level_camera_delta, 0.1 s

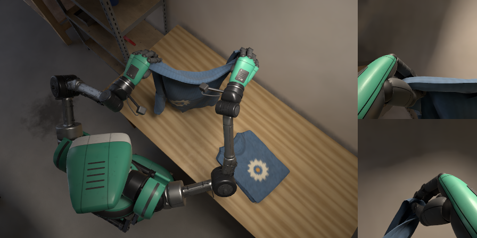R 227 663 463, 20 48 85, 36 -84 39, 0, tips 17 49 120, 21 62 127, 4 57 126, -12 49 122, -28 52 109. L -76 664 438, 50 55 67, -32 83 -45, 0, tips 17 -39 125, 22 -52 126, 4 -47 125, -12 -47 122, -28 -49 109. Base. Camera 2077, 0 95 31, 100 0 0

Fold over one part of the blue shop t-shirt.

R515502499501502503500t505531479i499468485m501486492r500500500l500501500 L517501480500499500500t505454471i496529485m501512493r500500500 B500500500
